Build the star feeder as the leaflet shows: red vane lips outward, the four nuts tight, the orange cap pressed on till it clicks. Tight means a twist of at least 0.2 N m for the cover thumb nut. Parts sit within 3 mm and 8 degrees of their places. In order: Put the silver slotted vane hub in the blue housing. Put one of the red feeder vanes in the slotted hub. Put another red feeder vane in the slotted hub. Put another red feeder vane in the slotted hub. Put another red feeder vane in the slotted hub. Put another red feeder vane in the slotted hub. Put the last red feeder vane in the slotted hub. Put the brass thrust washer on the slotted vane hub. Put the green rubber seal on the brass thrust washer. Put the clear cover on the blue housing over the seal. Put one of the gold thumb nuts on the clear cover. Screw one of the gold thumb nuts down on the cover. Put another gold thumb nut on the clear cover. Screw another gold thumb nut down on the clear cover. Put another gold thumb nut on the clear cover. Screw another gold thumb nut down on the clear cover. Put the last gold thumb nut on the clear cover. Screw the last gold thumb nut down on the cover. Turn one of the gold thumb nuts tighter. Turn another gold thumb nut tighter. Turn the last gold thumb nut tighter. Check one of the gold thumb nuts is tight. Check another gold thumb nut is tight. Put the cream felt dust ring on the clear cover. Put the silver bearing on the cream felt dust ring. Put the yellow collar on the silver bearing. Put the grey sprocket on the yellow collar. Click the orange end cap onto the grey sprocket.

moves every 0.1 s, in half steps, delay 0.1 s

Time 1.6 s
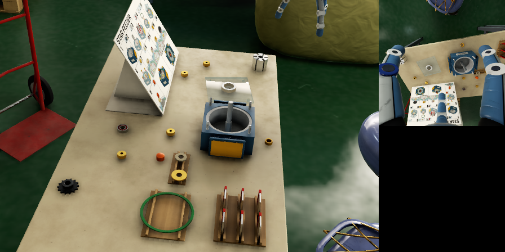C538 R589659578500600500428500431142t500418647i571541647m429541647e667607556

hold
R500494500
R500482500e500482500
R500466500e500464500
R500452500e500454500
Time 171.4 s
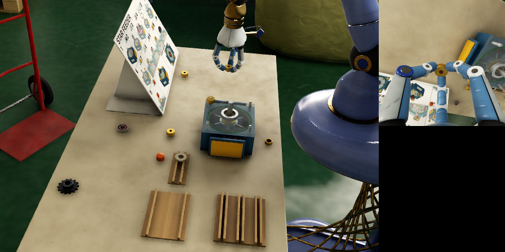C538 R540712595500600501477501403020t500481645i515508645m484509645e593595568

R519480402498390499500
R520484401498390499500
R523490398498390499500
R520494395498392499500
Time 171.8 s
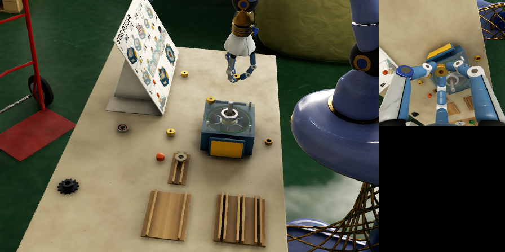C538 R544708575500600501554500416020t500481645i515508645m484509645e600589561

R522500386498390499500
R524506381497392497500
R524514383497402497500
R522522392498414499500
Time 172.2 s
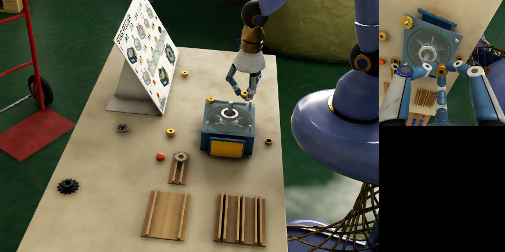C538 R549709551501600501598499479020t500481645i515508645m484509645e604587554

R515530418498434499500
R511532448497456500500
R503522476497480500500
hold
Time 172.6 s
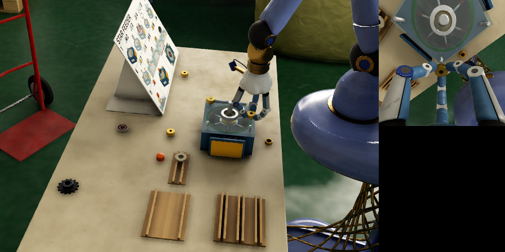C538 R552715536501600501598499521020t500481645i515508645m484509645e600588552

hold
hold
hold
R502502501497500500500e499502513
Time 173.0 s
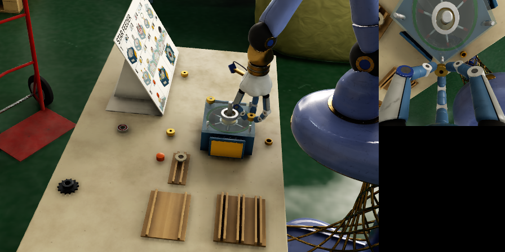C538 R552715535501600501598499522020t500481645i515508645m484509645e599588553

R503504503e497504519
R502508504e493506515
R500510500e491506508
R500512500e489506506
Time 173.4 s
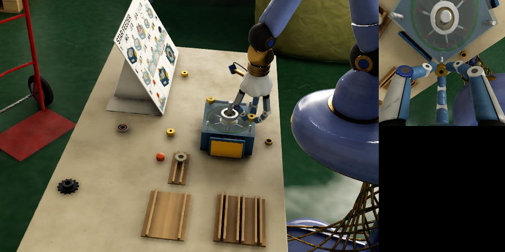C538 R552717536501600499598499522020t500481645i515508645m484509645e597589556

R500512500e489506506
R500510500e488506505
R500510500
R500510500
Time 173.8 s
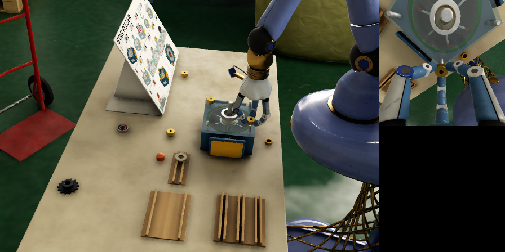C538 R552719536501600499598499522020t500481645i515508645m484509645e595590557

R500512500
R500512500
R500510500
R500510500
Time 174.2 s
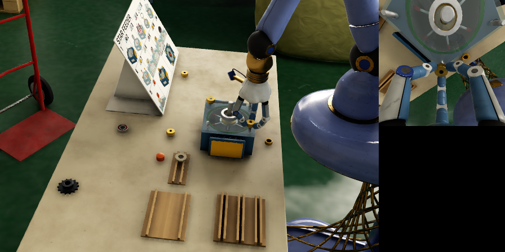C538 R552721536501600499598499522020t500481645i515508645m484509645e593591557

R500512500
R500512500
R500510500
R500510500
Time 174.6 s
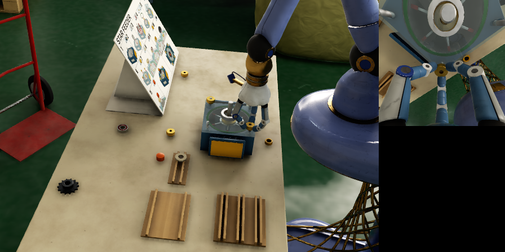C538 R552724536501600500598499522020t500481645i515508645m484509645e590593557

hold
hold
R500500500
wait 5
R500500500500550500500
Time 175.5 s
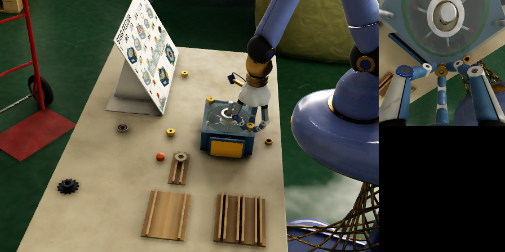C538 R552724536501600500598499522020t500481645i515508645m484509645e590593557

R500502500502600501500
R500502500503620500500
R500500500501624498500i480490488m519487488
R500502500500622500500
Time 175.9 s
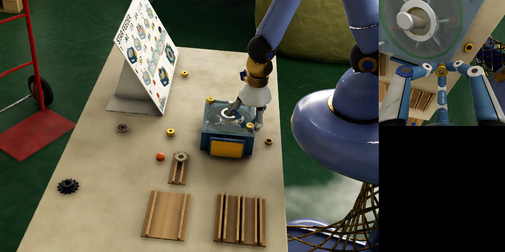C538 R553724536500600500594500466020t500481645i515508645m484510645e590592552

R500502500500622500500
R500500500501624498500
R500502500501624498500
R500502500500624500500
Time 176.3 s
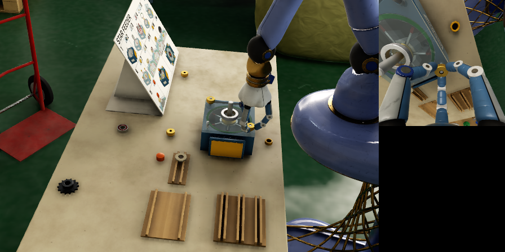C538 R553724536501600500532500405020t500481645i515508645m484509645e591591547

R500502500500624500500
R500502500501624498500
R500502500501624498500
R500502500501622498500
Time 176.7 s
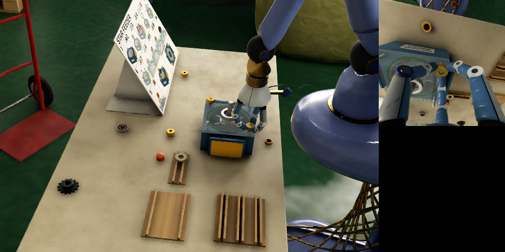C538 R552725536501600500446500416020t500481645i515508645m484509645e591590541

R501502498498624499500e499502470
R501502498498624499500
R501502498501622498500
R501502498501622498500
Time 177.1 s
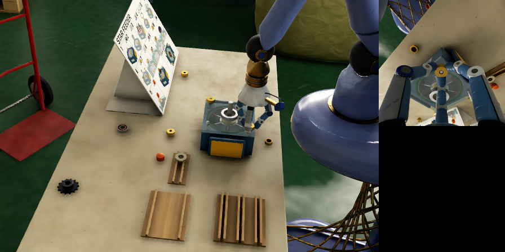C538 R552725536501600499400501501020t500481645i515508645m484509645e591591534

R501502498501624498500
R503502500501622498500
R503502497501622498500
R503502497500622500500
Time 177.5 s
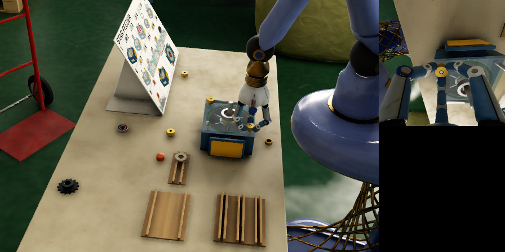C538 R552725536501600499430501571020t500482645i515509645m484509645e592591530

R503502497500624500500
R503502497500624497500
R503502497500624497500
R503502497501622498500
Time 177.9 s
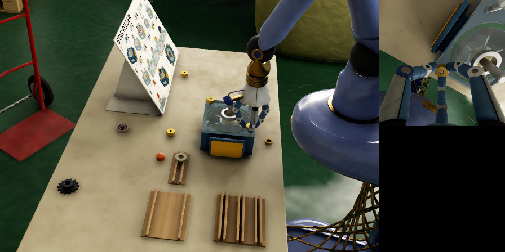C538 R552725536500600499512501599020t500482644i515509645m484510645e592592524

R503502497501624498500e501512453
R503502497501624498500
R503504497501622498500
R504504495501622498500
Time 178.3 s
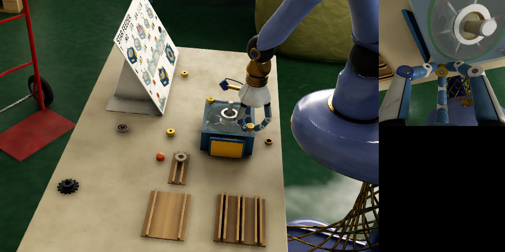C538 R552725536500600500585500553020t500482644i515509645m484510645e592594516

R501502496500616497500
R501502496500574497500
R501504496500528500500t500514493i478491487
R501502496500504500500
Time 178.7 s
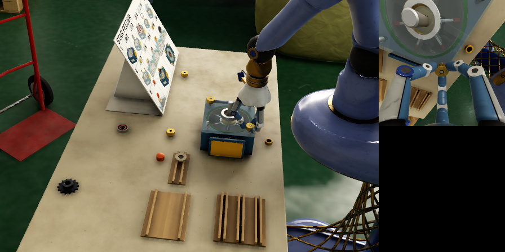C538 R552725536500600500598500480020t500481645i516508645m485509645e593597508

hold
hold
R500500500500500500500
hold
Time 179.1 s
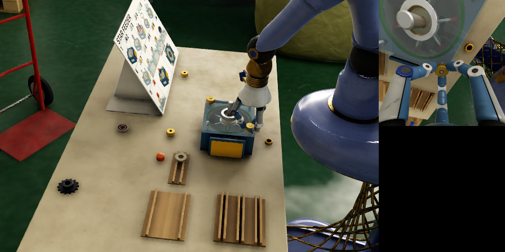C538 R552725536500600500597500478020t500481645i516508645m485509645e593597507

hold
hold
R500500500500500500500
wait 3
Rt500513494i480491488m518488489
R500502497498496499500t500506497i490495495m509494495
R501502496498486499500t500499500i500500501m501500500
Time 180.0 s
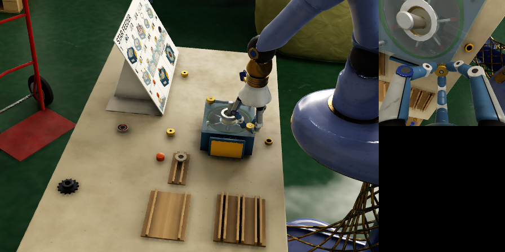C538 R552724536500600500597500477020t500481645i515509645m484509645e593597507

R501502498500448500500i501500500m499501500
R500502500500406500500t500499500i501501500m499501500
R500500500500384500500t500499500i501501499m498501500
R500498500499378502500t500498500i502501500m497502500
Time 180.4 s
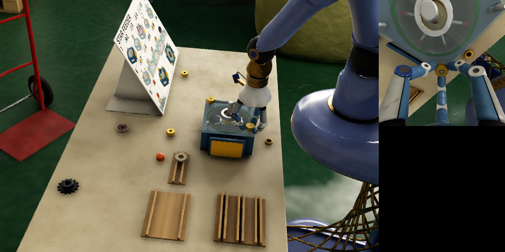C538 R552725536501600500599499514025t500479645i517510646m483510645e592596511

R500498500499378502500t500495501i506503500m495503501
R500500500499378502500t500495501i507503501m495503501
R500500500500378500500t500496501m496503501
R500498500500376500500i502501501m497502501
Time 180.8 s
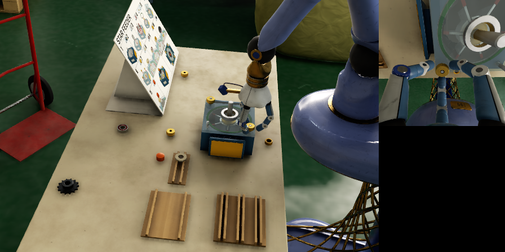C538 R552725536500600500542500591036t500474646i523513646m478513646e592592522

R499498502499378502500t500498501
R502500501497378500500
R502500501500378500500t500499500
R500498500500378500500
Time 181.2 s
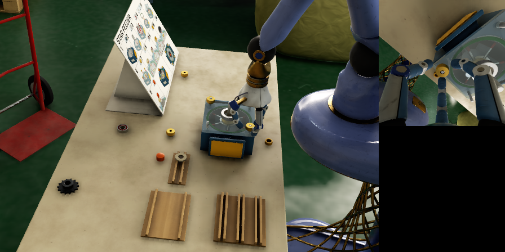C538 R552725536500600500465500594040t500472647i525514647m476514647e592591527

R500498500500378500500
R499500502500378500500
R500500500500376500500
R500500500498378499500
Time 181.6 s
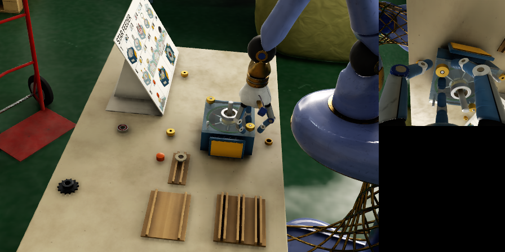C538 R552725536500600500405500531040t500471646i525514647m476514647e592590533

R500500500498378499500
R500500500500378500500
R500498500500378500500
R500498500500376500500
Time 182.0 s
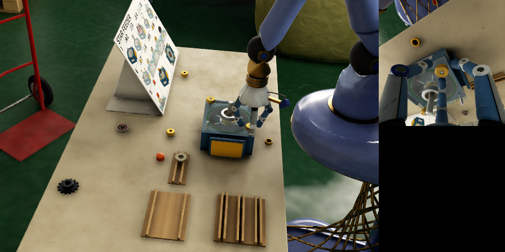C538 R552725536500600500416500446040t500471646i525514647m476514647e591590539

R500500500500378500500
R500500500500378500500
R502500501498376499500
R502500501498378499500
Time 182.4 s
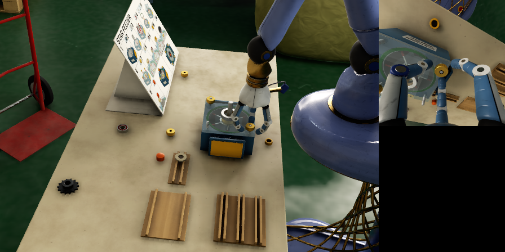C538 R552725536500600500491500400040t500471646i525514647m476514647e591591544

R499500502500378500500
R500500500500378500500t500503500i497499500m502499500e499504523
R500500500500378500500t500502499i497498499m503498499
R500500500500386500500t500507497i490494496m510494496
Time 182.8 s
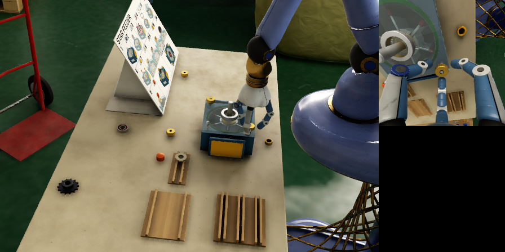C538 R553725536501600500572499431039t500472646i524514647m476514647e590591550

R500500500499428502500t500504500i497498500m503498500
R500500500499484502500t500508501i494497501m506497501
R500500500500546500500t500499501i499499500m501499500
R500500500500592500500t500509496i486492494m514492494
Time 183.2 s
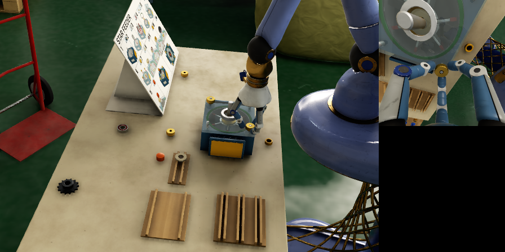C538 R552725536500600500597500475026t500478646i518510646m482511646e590592554

R500500500500618500500t500516492i479488487m521487487
R500500500500624500500t500516492i478489486m522486486
R500498500500624500500i479490487
R500498500500624500500m520486487
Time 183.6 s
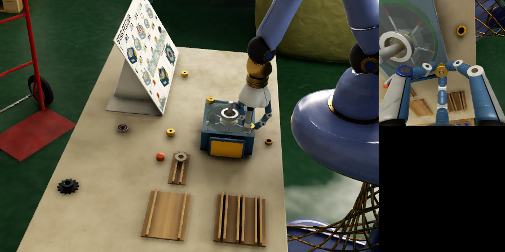C538 R552725536500600500543500410020t500481645i516507645m485510645e590591547

R500498500500622500500
R502498501500622500500
R502498501500624500500
R502498501500622500500e502498467
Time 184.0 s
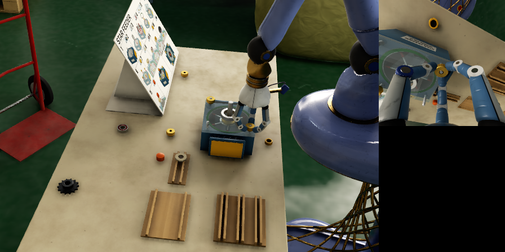C538 R552725536500600500457500410020t500481645i516507645m485510645e591590542

R502498501500624497500
R502498501500624497500t500514493i478491487
R503498500500624500500
R503498500500622500500
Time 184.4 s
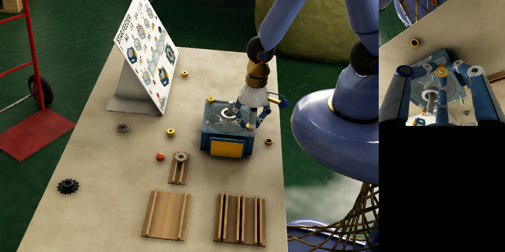C538 R552725536501600500402501478020t500481645i516508645m485510645e591590536

R503498500500622500500
R503500500501622498500
R503500500501624498500
R503498500500622500500
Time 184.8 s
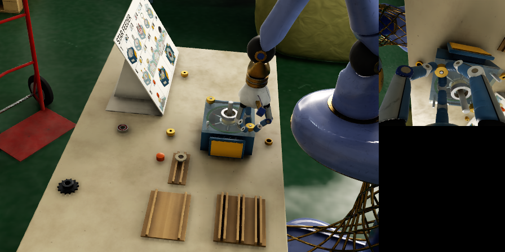C538 R552725536500600500422500562020t500481645i515508645m485510645e591591530

R503498500500624500500
R504500498500622497500
R503500497500622497500e502508462
R503500497500622500500
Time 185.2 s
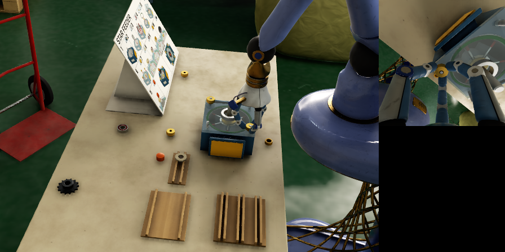C538 R552725536501600500500500600020t500481645i516508645m485510645e591592524

R503500497501622498500i478491487m520485486
R501500498501624498500
R503500497501624498500
R503500497501624498500
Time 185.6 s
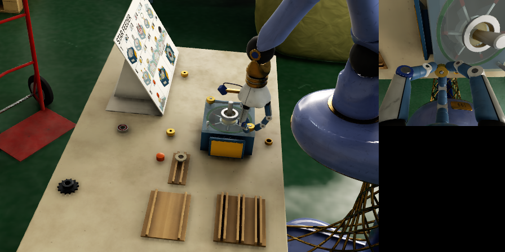C538 R552725536501600500571500571020t500481645i515508645m485510645e592594518

R501500498501622498500
R501500498501614498500
R501500498500572500500
R501500498500528500500
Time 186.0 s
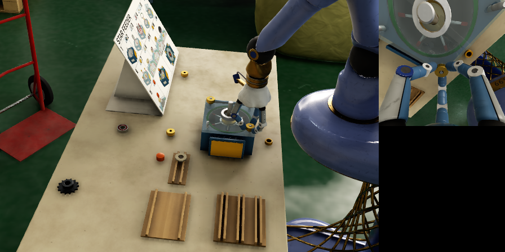C538 R552725536500600500600500491020t500481645i515508645m485510645e592597509

hold
hold
Rt500511495i483494491m515489490
R500498497500488500500t500504499i494498498m505496498
